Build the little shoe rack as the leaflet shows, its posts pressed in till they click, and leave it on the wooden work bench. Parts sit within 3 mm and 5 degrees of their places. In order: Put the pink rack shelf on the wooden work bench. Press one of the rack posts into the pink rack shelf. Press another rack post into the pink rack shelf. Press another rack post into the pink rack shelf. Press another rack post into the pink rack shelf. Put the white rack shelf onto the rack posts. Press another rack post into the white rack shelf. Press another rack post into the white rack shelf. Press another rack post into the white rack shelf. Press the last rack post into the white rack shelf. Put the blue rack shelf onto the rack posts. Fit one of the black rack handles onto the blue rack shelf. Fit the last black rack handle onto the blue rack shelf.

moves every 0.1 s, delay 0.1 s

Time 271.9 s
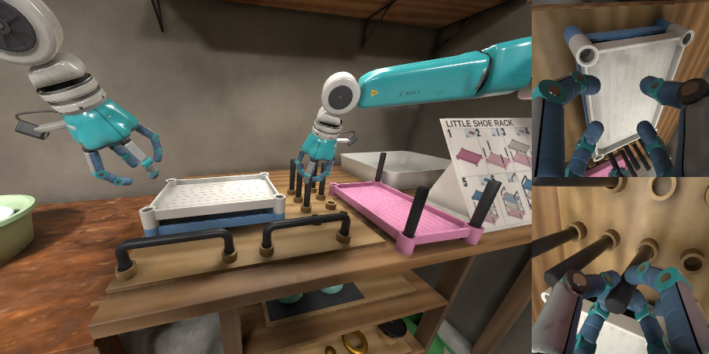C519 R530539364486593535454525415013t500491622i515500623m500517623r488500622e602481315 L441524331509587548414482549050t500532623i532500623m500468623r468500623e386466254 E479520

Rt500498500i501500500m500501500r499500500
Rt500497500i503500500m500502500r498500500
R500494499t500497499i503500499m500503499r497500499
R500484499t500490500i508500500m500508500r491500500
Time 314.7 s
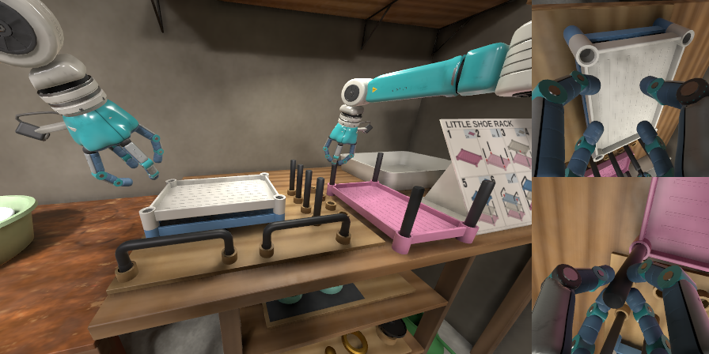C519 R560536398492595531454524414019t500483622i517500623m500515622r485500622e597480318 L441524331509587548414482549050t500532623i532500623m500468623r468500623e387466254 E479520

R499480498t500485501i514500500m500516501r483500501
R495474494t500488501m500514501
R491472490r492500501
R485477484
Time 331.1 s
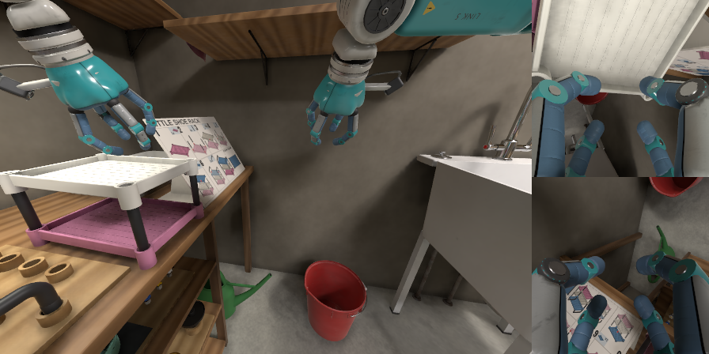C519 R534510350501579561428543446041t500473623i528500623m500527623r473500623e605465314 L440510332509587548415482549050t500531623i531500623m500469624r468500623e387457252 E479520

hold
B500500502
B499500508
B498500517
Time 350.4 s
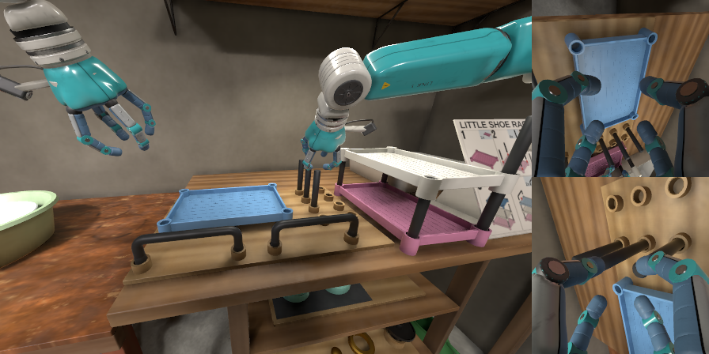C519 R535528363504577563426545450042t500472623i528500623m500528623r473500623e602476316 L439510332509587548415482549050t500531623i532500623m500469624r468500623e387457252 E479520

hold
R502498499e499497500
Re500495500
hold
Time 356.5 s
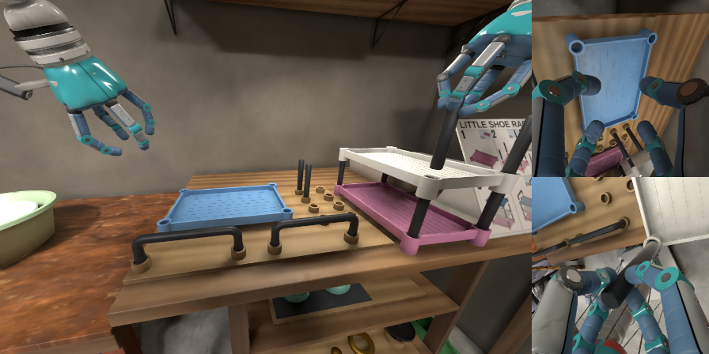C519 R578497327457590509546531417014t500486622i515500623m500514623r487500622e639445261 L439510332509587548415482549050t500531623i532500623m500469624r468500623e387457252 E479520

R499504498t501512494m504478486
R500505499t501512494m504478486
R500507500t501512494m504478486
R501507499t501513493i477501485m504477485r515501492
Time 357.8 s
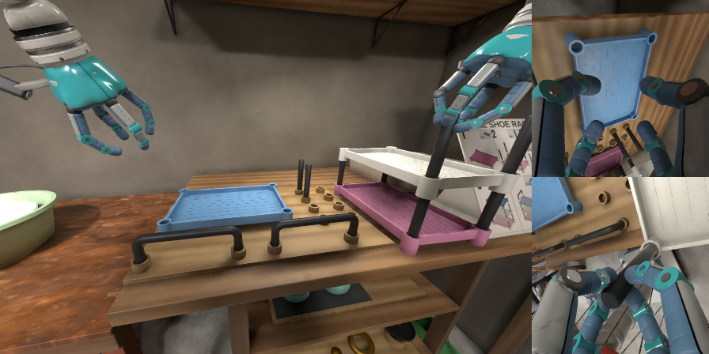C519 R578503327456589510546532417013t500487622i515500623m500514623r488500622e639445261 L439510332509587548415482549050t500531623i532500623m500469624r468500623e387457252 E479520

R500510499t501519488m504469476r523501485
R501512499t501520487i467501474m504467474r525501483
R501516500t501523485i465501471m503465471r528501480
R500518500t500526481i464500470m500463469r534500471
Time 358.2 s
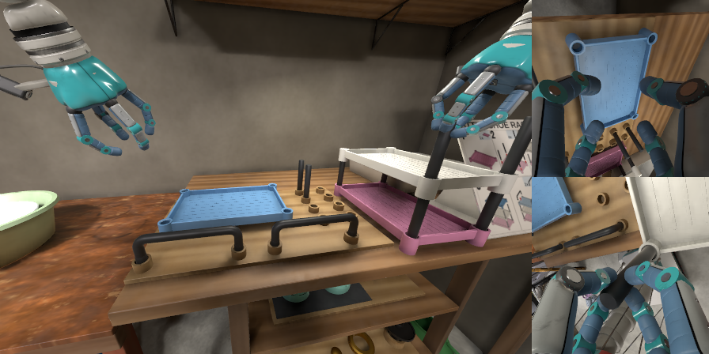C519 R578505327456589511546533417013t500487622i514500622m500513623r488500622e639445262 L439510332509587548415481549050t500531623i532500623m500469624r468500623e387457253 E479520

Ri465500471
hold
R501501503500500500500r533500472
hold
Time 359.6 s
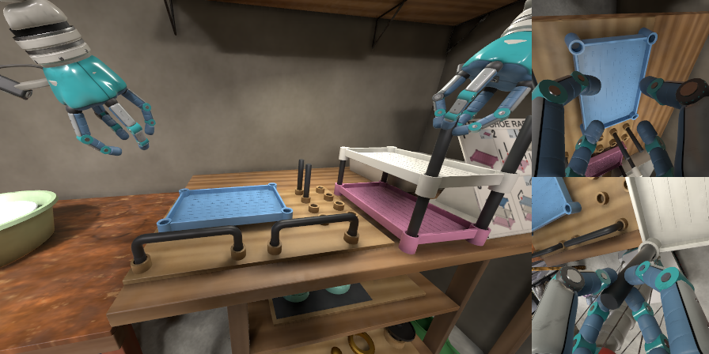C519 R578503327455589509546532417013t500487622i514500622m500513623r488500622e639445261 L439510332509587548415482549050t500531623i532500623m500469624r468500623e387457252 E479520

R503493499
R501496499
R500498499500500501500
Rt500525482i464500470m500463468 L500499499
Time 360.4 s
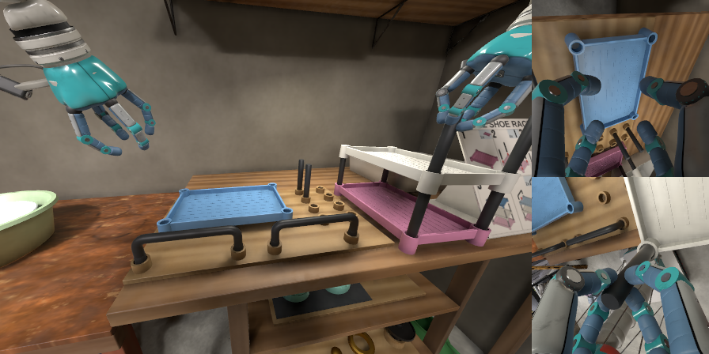C519 R578503327455589509546532417014t500486622i515500623m500514623r488500622e639445261 L439510332509587548415482549050t500531623i532500623m500469624r468500623e387457252 E479520

R498504499500500500500t500497500i502500500m500503500r498500500
R500501499t500497499i503500499m500503499r497500499
Rt500492499i508500499m500509499r492500499
R501494499t500489500i512500500m500512500r486500500
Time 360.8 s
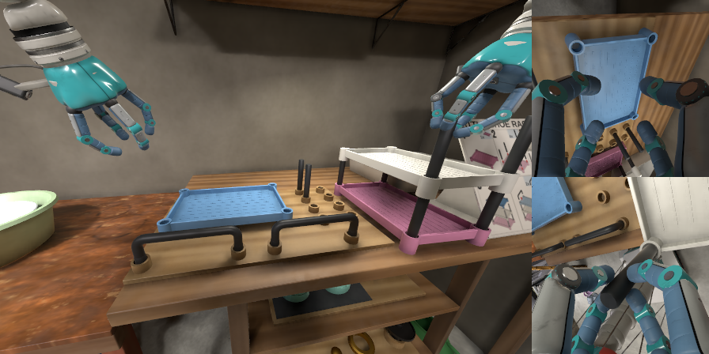C519 R578504327455589509546532417022t500482622i519500623m500518623r484500622e639445261 L439510332509587548415482549050t500531623i532500623m500469624r468500623e387457252 E479520

R501485500t500491501i509500500m500510500r489500501
R499474501i505500501
R496465503
R492464507t500499500
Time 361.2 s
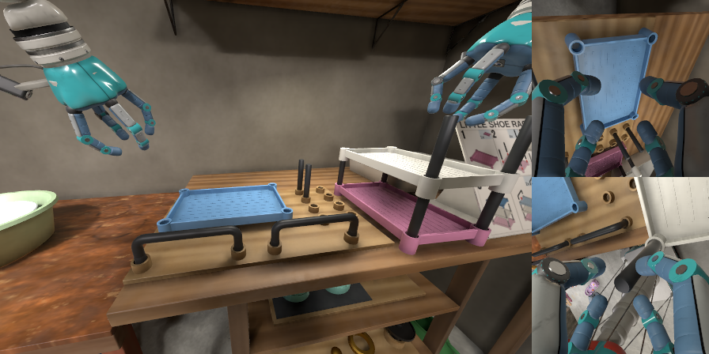C519 R577495328455589510545532417041t500473623i527500623m500527623r473500623e639444261 L439510332509587548415482549050t500531623i532500623m500469624r468500623e387457252 E479520

R488470512
R487480514500503500500
R489489511501509500500
R490494509502515501500
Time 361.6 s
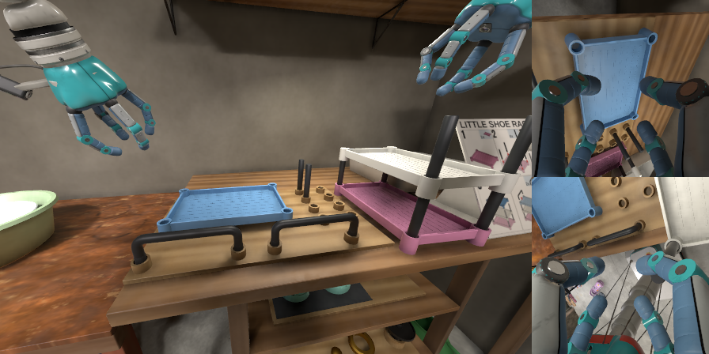C519 R572486333456589512541532414042t500473623i527500623m500528623r473500623e637446268 L439510332509587548415482549050t500531623i532500623m500469624r468500623e387457252 E479520

R489496511503519501500
R486497515504522501500
R481499519504524501500
R479499521503524501500
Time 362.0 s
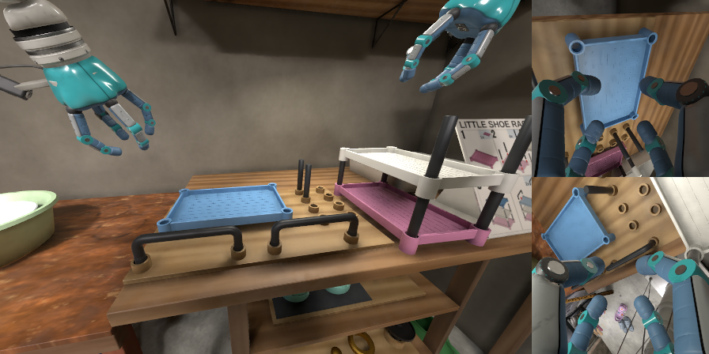C519 R566485340461587530512537408042t500473623i527500623m500528623r473500623e636447273 L439510332509587548415482549050t500531623i532500623m500469624r468500623e387457252 E479520

R479500522503524501500
R478500523504525501500
R477500523504524502500
R477500523504524502500e477508537
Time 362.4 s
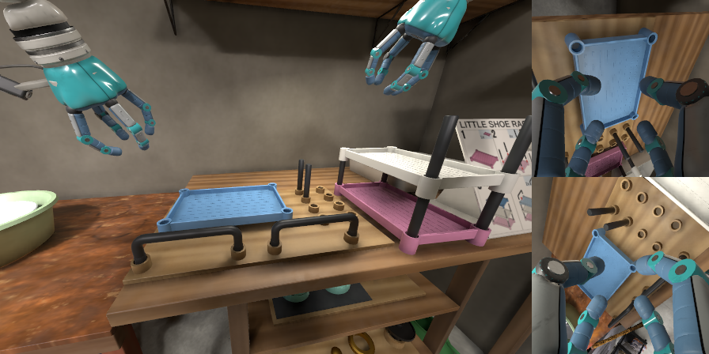C519 R557485350472584546480541411042t500473623i527500623m500528623r473500623e630452287 L439510332509587548415481549050t500531623i532500623m500469624r468500623e387457252 E479520

R478499522504524501500e474508537
R478499522504524501500e470509537
R478500522504525501500
R478500522504525501500
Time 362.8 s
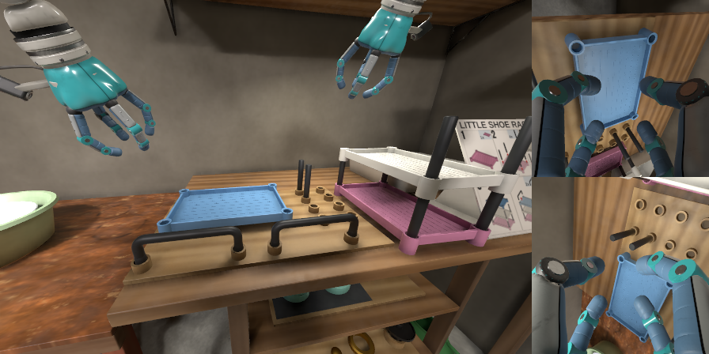C519 R548486361489581557450545426042t500473623i527500623m500528623r473500623e618456303 L439511332509587548415481549050t500531623i532500623m500469624r468500623e387457252 E479520

R477500522504524502500
R479501521504523501500
R481502518504523501500
R484503514504522501500
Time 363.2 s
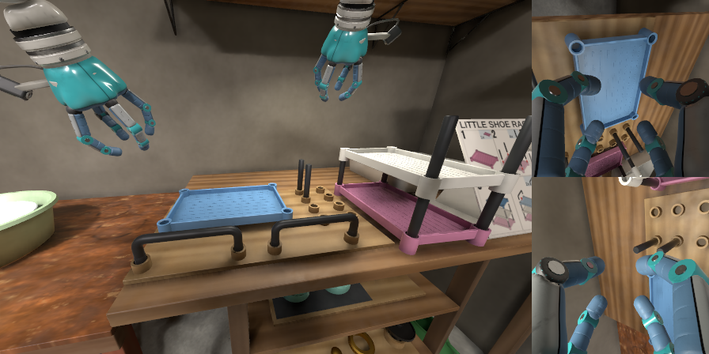C519 R539487370509578562427547451042t500473623i527500623m500528623r473500623e601459315 L439510332509587548415481549050t500531623i532500623m500469624r468500623e387457252 E479520

R488505511503520501500
R491508510502516501500
R490513510502513501500
R490522509502511501500
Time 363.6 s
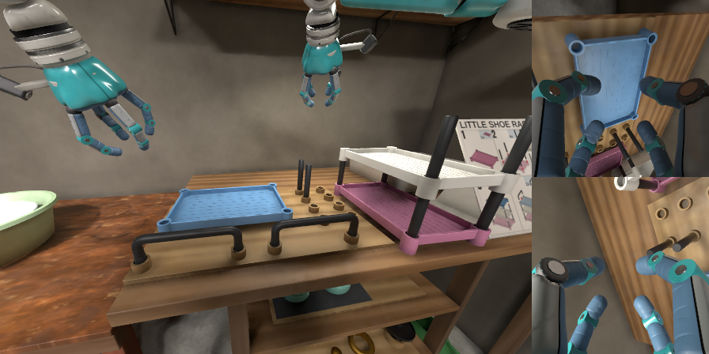C519 R534491376523577560416547472042t500473623i527500623m500528623r473500623e588461320 L439510332509587548415481549050t500531623i532500623m500469624r468500623e387457252 E479520

R492532508502510500500
R495543505502510500500
R498551502502510501500
R499552500502507501500e494524502
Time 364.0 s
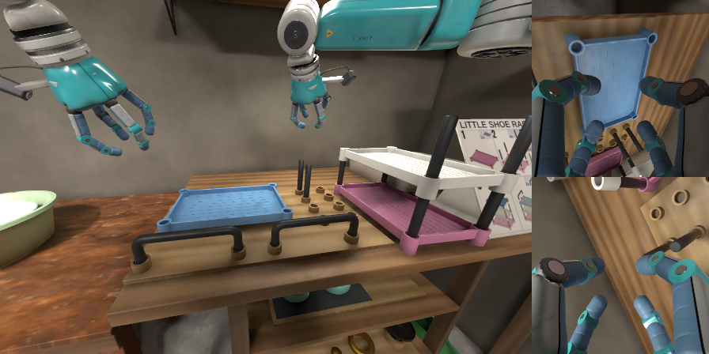C519 R532509378531575558413547487042t500473623i527500623m500528623r473500623e582471322 L439510332509587548415482549050t500531623i532500623m500469624r468500623e387457252 E479520

R500544499501503500500
R501533499
R500523499
R500513499
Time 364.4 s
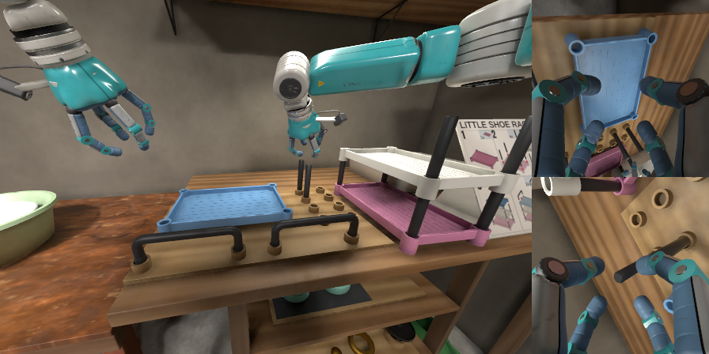C519 R532525378533575557412547489042t500473623i527500623m500528623r473500623e581478322 L439511332509587548415482549050t500531623i532500623m500469624r468500623e387457252 E479520

hold
hold
hold
hold
R501507500t500504500i495500499m500496500r503500500
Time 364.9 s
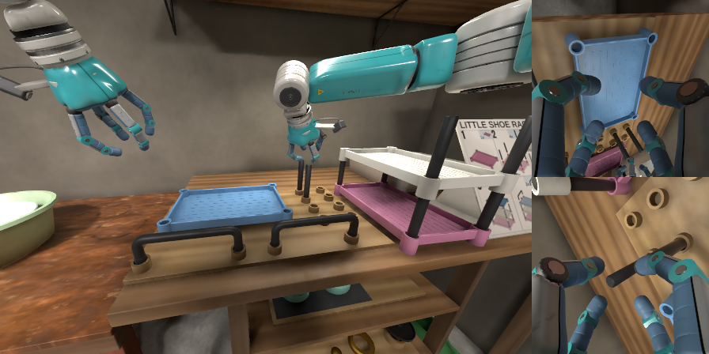C519 R532527378533575557412547489042t500473623i527500623m500528623r473500623e581479322 L439511332509587548415482549050t500531623i532500623m500469624r468500623e387457252 E479520

R501516501i494500499r504500500
R501523501t500504500i495500500m500496500
R501524500t500504500i496500500m500495500r504500500
R501520500t500504500i496500500r504500500
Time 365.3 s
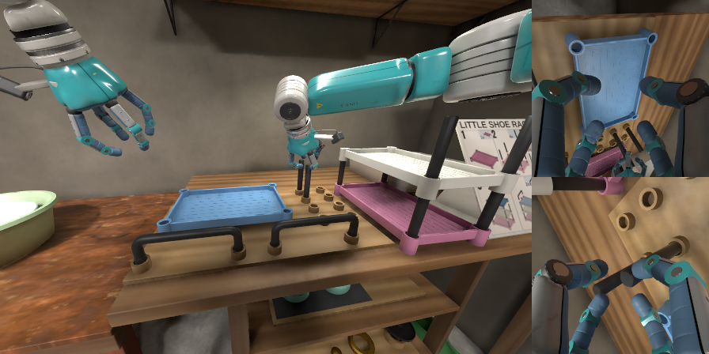C519 R532536379533575557412547489033t500477623i522500623m500524623r477500623e580483322 L439511332509587548415482549050t500531623i532500623m500469624r468500623e387457252 E479520

R501514500t500504500i495500500m500496500r504500500
R500506500t500504500i495500500m500495500r504500500
R500501499t500504500i495500500r504500500
Rt500504500i495500500m500495500r504500500
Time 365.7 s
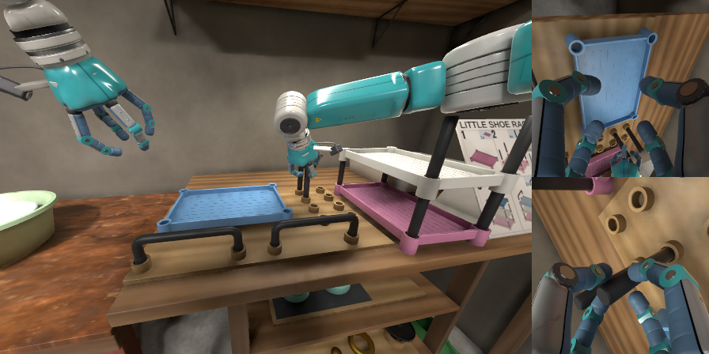C519 R532540379533575557412547489023t500482623i517500623m500519623r481500623e579486322 L439511332509587548415482549050t500531623i532500623m500469624r468500623e387457252 E479520

Rt500504500i495500500m500495500r504500500
Rt500504500i499500500m500495500r500500501
Rt500502499i496500498m500497498r504500498
R500494499t500506497i491500495m500492495r510500495
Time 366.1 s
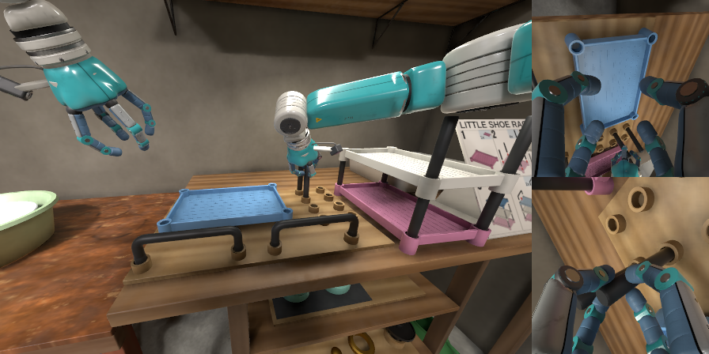C519 R532540379533575557412547489019t500484624i515500624m500516624r482500624e580486322 L439511332509587548415482549050t500531623i532500623m500469624r468500623e387457252 E479520

R501488500t500509494i485500492m500486492r515500492
R500481500498500502500t500510495i485500492r515500493
R500476500495500503500t500509495m500486493
R501473500491500505500t500508496
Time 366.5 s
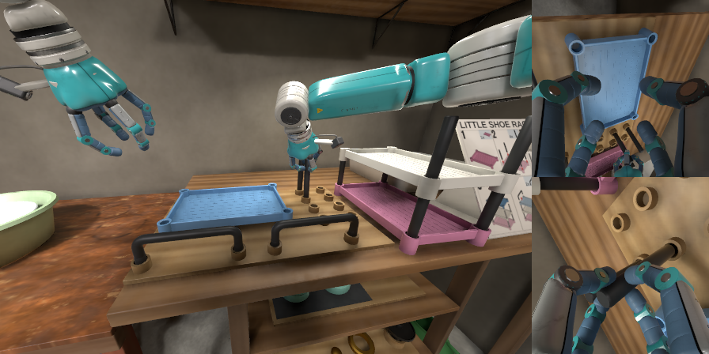C519 R532533379531578554411544487015t500486622i513500622m500514622r484500622e581482322 L439511332509587548415482549050t500531623i532500623m500469624r468500623e387457252 E479520

R502475500489500506500i488500494m500488494
R501483500492500505500
hold
hold
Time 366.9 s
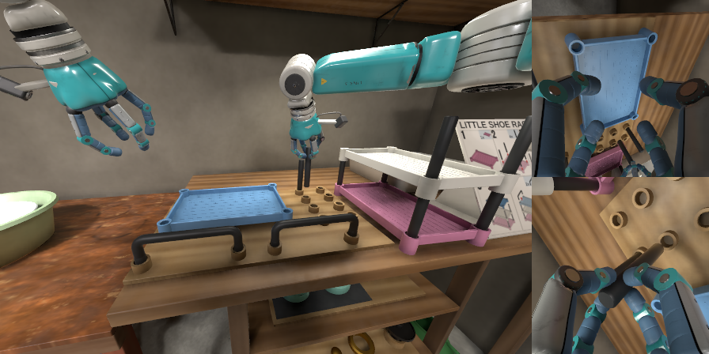C519 R533527379526585545409537483015t500486622i513500622m500514622r484500622e582479322 L439511332509587548415482549050t500531623i532500623m500469624r468500623e387457252 E479520

hold
R500489499t500513492i481500488m500481489r520500488
R500479499t500517490i476500484m500476485r525500484
R500465499500499500500t500517489i475500483m500476484r526500483
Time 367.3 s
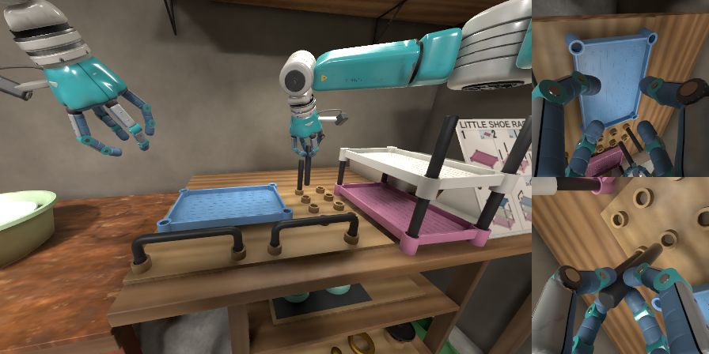C519 R532523379526585545409537483014t500486622i512500622m500514622r485500622e582477322 L439511332509587548415482549050t500531623i532500623m500469624r468500623e387457252 E479520

R501456498
R502453499500498500500t500516490
R505455500
R512462502499499501500
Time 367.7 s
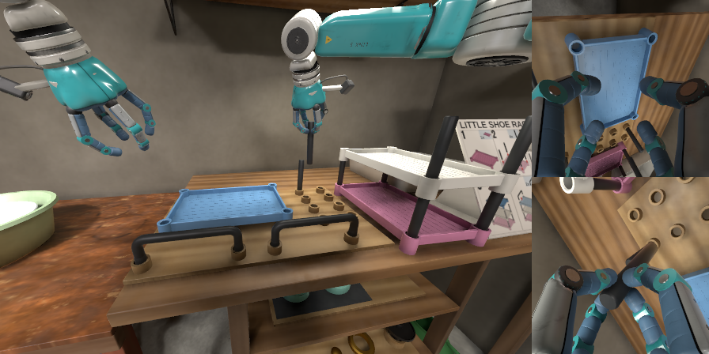C519 R533504379525585546409537481013t500487621i512500622m500514622r485500622e583468322 L439511332509587548415482549050t500531623i532500623m500469624r468500623e387457252 E479520

R520470504499498501500
R530479508499496500500e522487493
R537486510499495500500
R544493512499495501500
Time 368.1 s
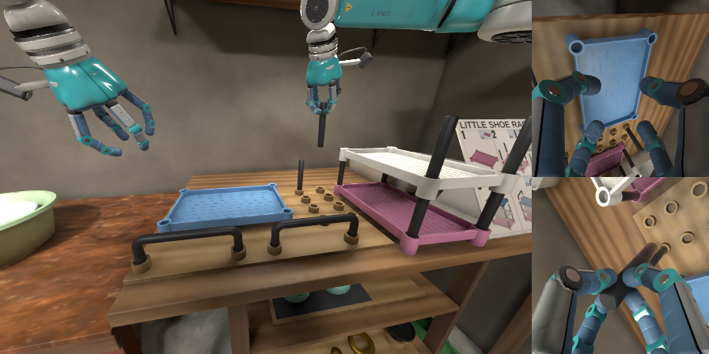C519 R545495383522586546410536476013t500487621i512500622m500514622r485500622e591462319 L439511332509587548415482549050t500531623i532500623m500469624r468500623e387457252 E479520

R549498513498494501500
R552500514498494501500
R551500513499495501500
R552499513499495501500
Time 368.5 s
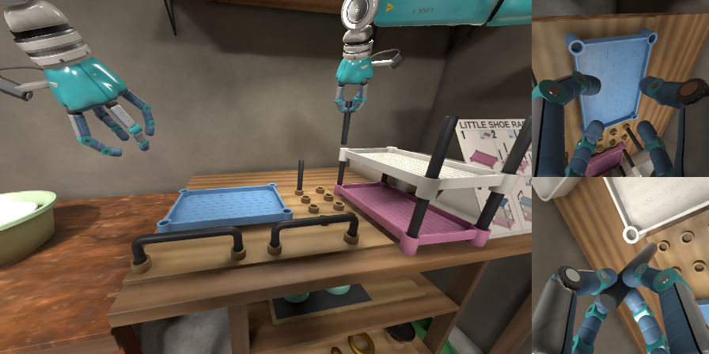C519 R566495389517587546412534468013t500487621i512500622m500514622r485500622e605463313 L439511332509587548415482549050t500531623i532500623m500469624r468500623e387457252 E479520

R552500513499495501500
R552500514499495501500
R552499514499495501500
R551499513499495500500
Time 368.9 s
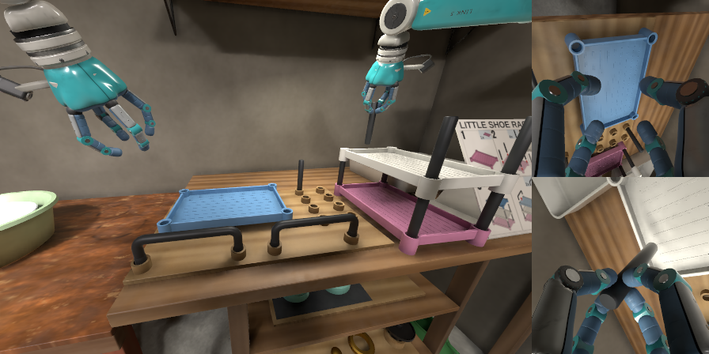C519 R588495395513588545414533461013t500487621i512500622m500514622r485500622e613463308 L439511332509587548415482549050t500531623i532500623m500469624r468500623e387457252 E479520

R549500512499496500500
R543500511500497500500
R536499510
R527498507500500500500
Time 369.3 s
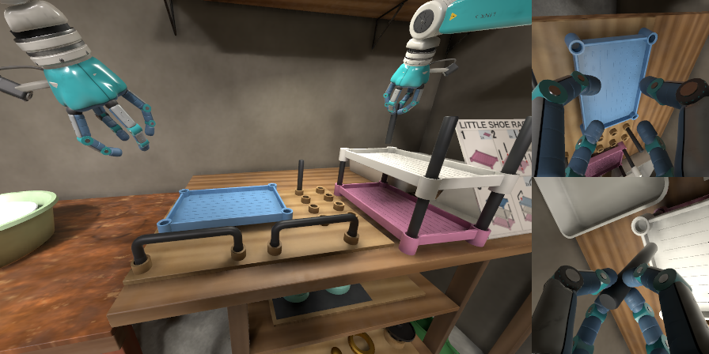C519 R607496400511589545416533457013t500487621i512500622m500514622r485500622e614463307 L439511332509587548415482549050t500531623i532500623m500469624r468500623e387457252 E479520

R518498504
R508499501
hold
hold
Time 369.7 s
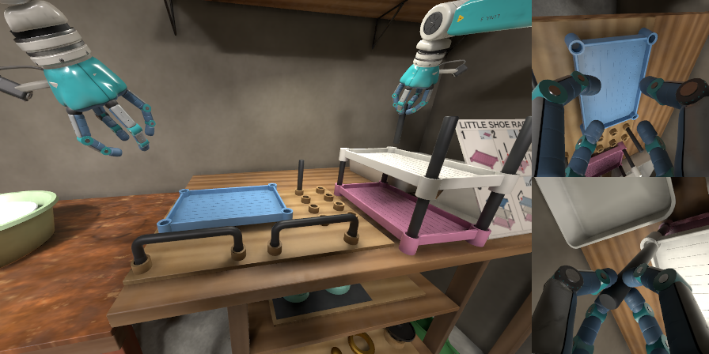C519 R612496402511589545416532457013t500487621i512500622m500514622r485500622e614463308 L439511332509587548415482549050t500531623i532500623m500469624r468500623e387457252 E479520

R501498499
hold
R500498500
R499500505
R498503508499500501500
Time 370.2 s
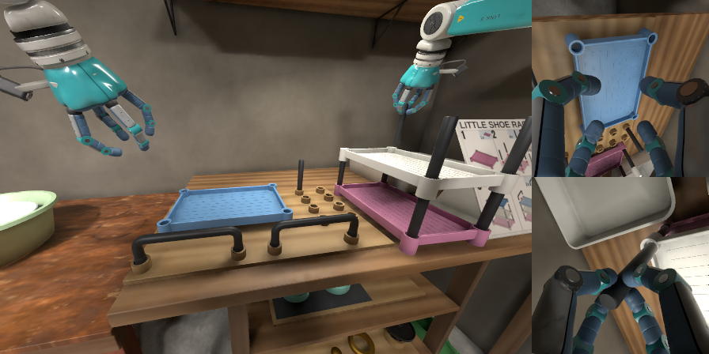C519 R612496402511589545416533457013t500487621i512500622m500514622r485500622e612464309 L439511332509587548415482549050t500531623i532500623m500469624r468500623e387457252 E479520

R499504506
R500504502
R501505499i476499483m499476484r525499484
R500507498
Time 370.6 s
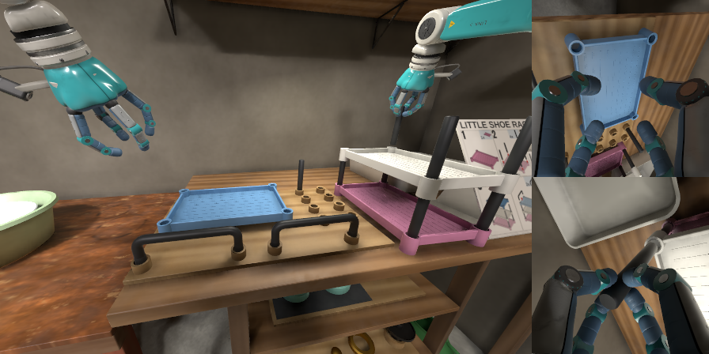C519 R612498404511589544415531457013t500487621i512500622m500514622r485500622e610465311 L439511332509587548415482549050t500531623i532500623m500469624r468500623e387457252 E479520

R500508499
R500506500
R500503499
hold
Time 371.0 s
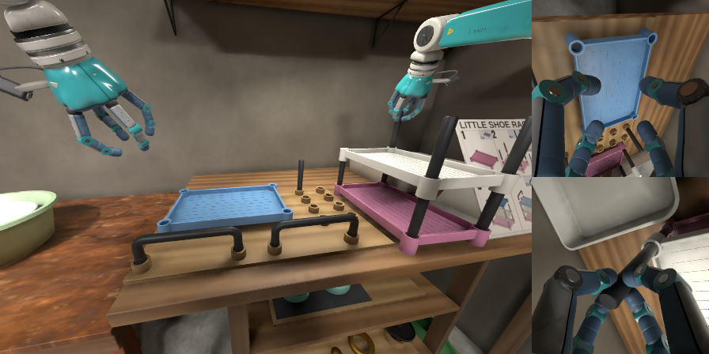C519 R612501404511589544416531457013t500487621i512500622m500514622r485500622e611466310 L439511332509587548415482549050t500531623i532500623m500469624r468500623e387457252 E479520

Ri476499483m499476484r525499484
Ri476499483m499476484r525499484
R501499499t500519488i472499479m499472480r529499480
R501503499t500522485i468499473m499468474r533499475
R501507499t500523484i467499472m499467473r533499474
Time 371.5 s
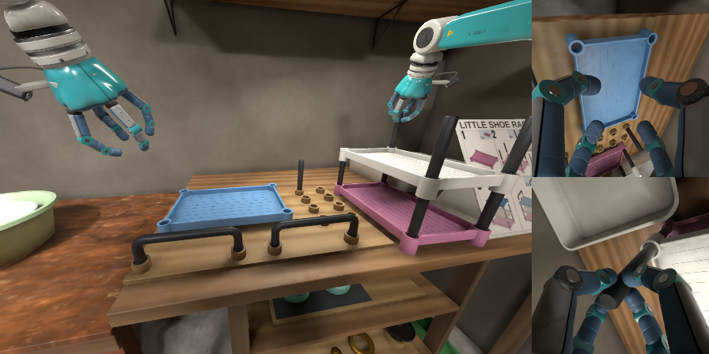C519 R612502404511589544416531457013t500487621i512500622m500513622r485500621e611466310 L439511332509587548415482549050t500531623i532500623m500469624r468500623e387457252 E479520

R500509500i467499472m499467473r533499474
R500509500i467499472m499467473r533499474
R501513499
R502516500
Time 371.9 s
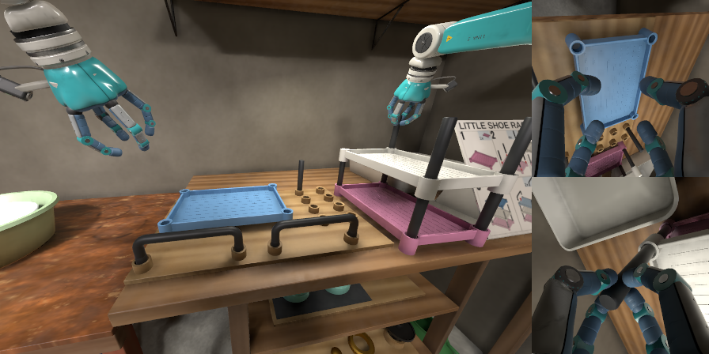C519 R612504404510589545415532457013t500487621i512500621m500513621r485500621e612467310 L439511332509587548415481549050t500531623i532500623m500469624r468500623e387457253 E479520

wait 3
R501516501
R501517501
hold
R501516502
R501511501
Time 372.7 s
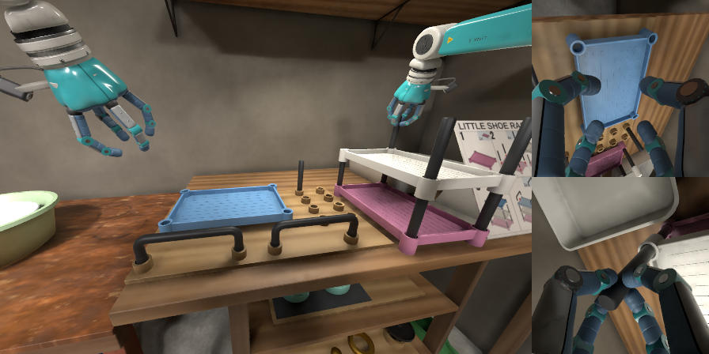C519 R612504405510588546415532457013t500487621i512500621m500513621r485500621e612468310 L439511332509587548415482549050t500531623i532500623m500469624r468500623e387457253 E479520

R501505501
R501500501
R501496501
R499493500
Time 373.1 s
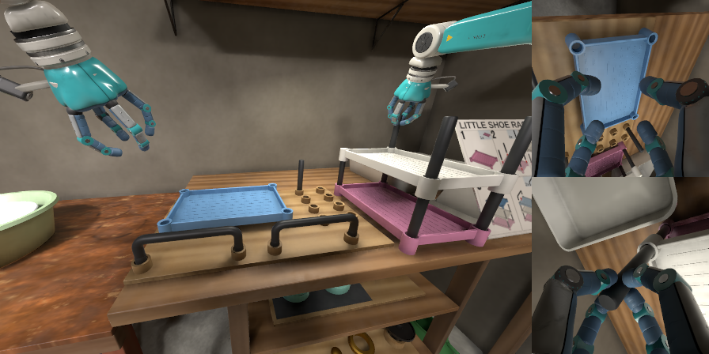C519 R612504404510589544415531457013t500487621i512500622m500513621r485500621e611467310 L439511332509587548415482549050t500531623i532500623m500469624r468500623e387457252 E479520

R497490499
R497491499
R498495499
hold
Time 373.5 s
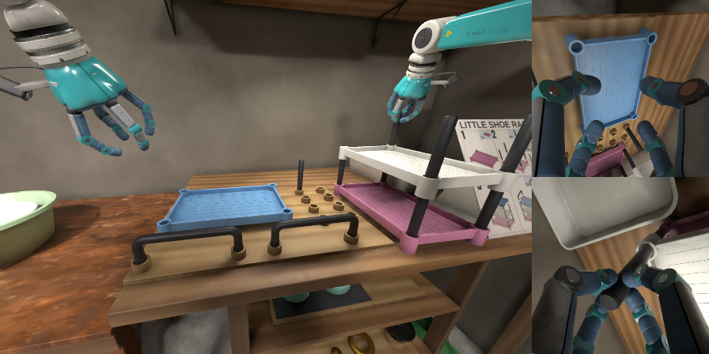C519 R611502404511589544416531457012t500487621i512500622m500513621r485500621e611466310 L439511332509587548415482549050t500531623i532500623m500469624r468500623e387457252 E479520

hold
hold
Re500493500
R500497499e500488498
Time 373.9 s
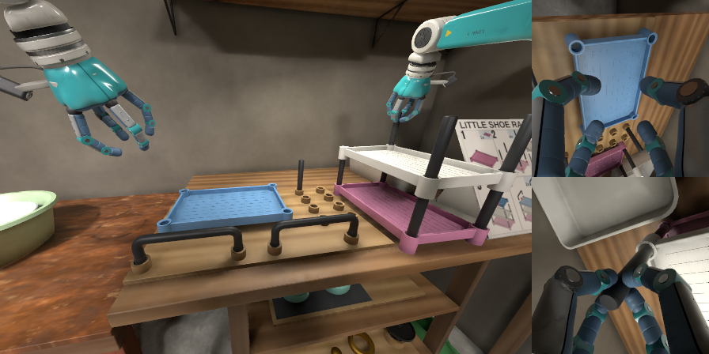C519 R610502404511589544416531456012t500487621i512500622m500513621r485500621e611465310 L439511332509587548415482549050t500531623i532500623m500469624r468500623e387457252 E479520

Re500486497
R501496499
R501497500501500500500e499490499
R500497500e498487499
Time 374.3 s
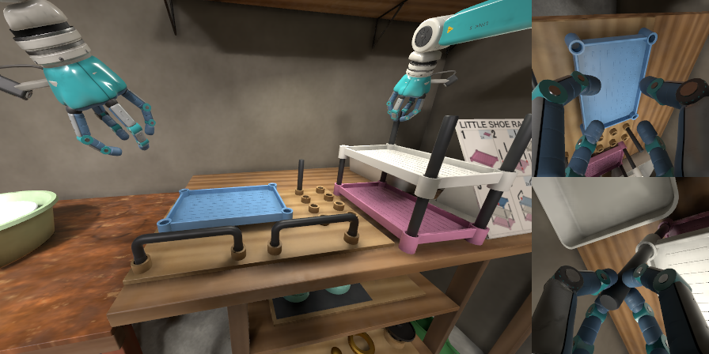C519 R610502404510589544416531456012t500487621i512500622m500513621r485500621e610460309 L439510332509587548415482549050t500531623i532500623m500469624r468500623e387457252 E479520

Re497486500
Re497488499
R501497499
R501497499500500499500e496490499
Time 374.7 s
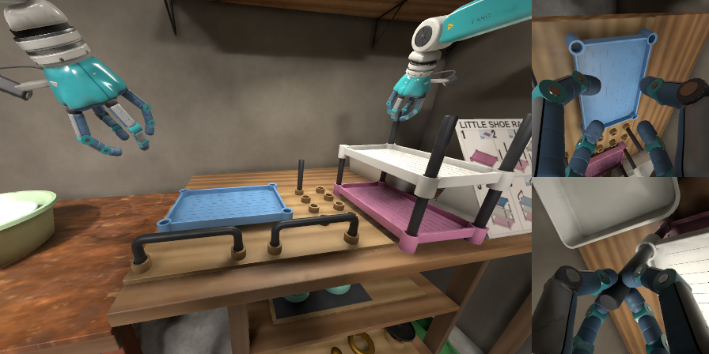C519 R610502404510589544416531456012t500487621i512500622m500513621r485500621e609455309 L439510332509587548415482549050t500531623i532500623m500469624r468500623e387457252 E479520

R501497499e494487501
R500496499e496491500
Re498495500
hold
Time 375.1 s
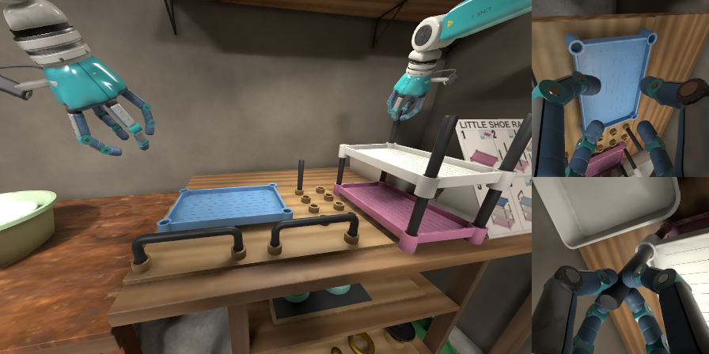C519 R611502404511589544416531456013t500487621i512500622m500513621r485500621e608451309 L439511332509587548415482549050t500531623i532500623m500469624r468500623e387457252 E479520

hold
hold
R503501500t500513492i479500486m500479487r521500488
R505504500t500501499i498500499m500498499r502500499
R504504500t500499500i501500500m500501500r499500500
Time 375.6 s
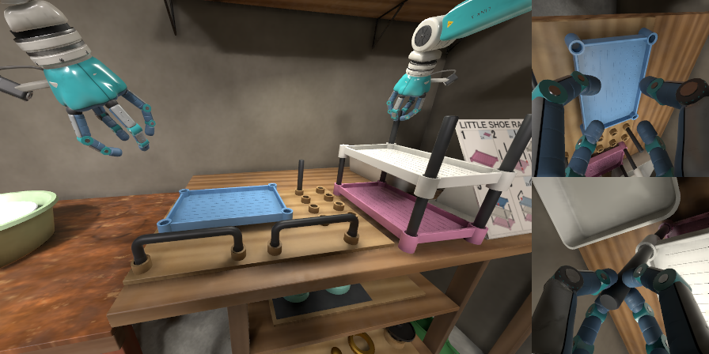C519 R611503404511589543416531456013t500487621i512500622m500513622r485500621e608452309 L439511332509587548415482549050t500531623i532500623m500469624r468500623e387457252 E479520

R501502499t500498500i503500500m500503500r498500500
Rt500497500i503500500m500503500r497500500
R500497498t500493500i510500500m500508500r493500500
R499489498t500488501i512500501m500510501r489500500
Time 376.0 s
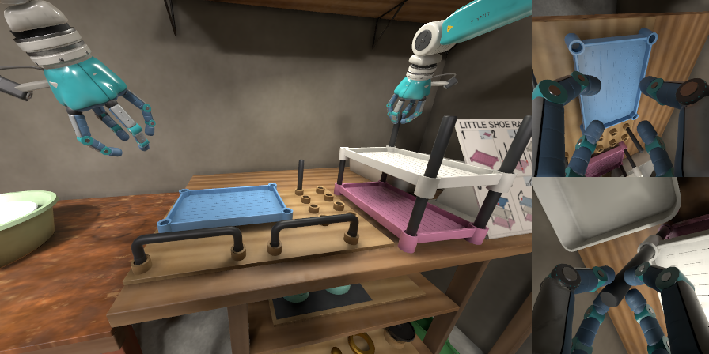C519 R612504404511589544416531456020t500483622i515500622m500517622r481500622e608452309 L439511332509587548415482549050t500531623i532500623m500469624r468500623e387457252 E479520

R496482498t500491501i511500501m500509501
R487482497t500494501m500506501r495500501
R477488496501500500500
R466498495503499499500i502500500m500502500
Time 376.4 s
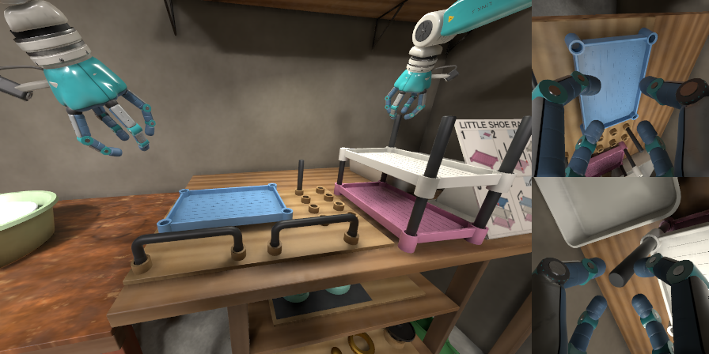C519 R608498404511589544416532456039t500473623i526500623m500526623r472500623e607449308 L439511332509587548415482549050t500531623i532500623m500469624r468500623e387457252 E479520

R458507494505497499500
R452514492506497499500
R451516492506497499500
R450518493506497499500
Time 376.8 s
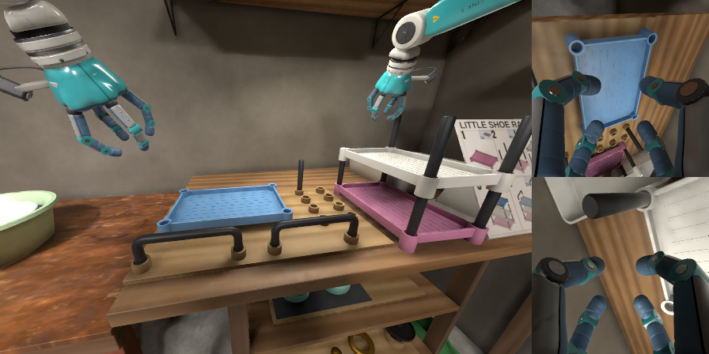C519 R589502401510586550418536456041t500473623i528500623m500527623r472500623e607447308 L439511332509587548415482549050t500531623i532500623m500469624r468500623e387457252 E479520

R450518493506497499500
R450518492506497499500e482498509
R449517492506496499500
R449516493506496499500
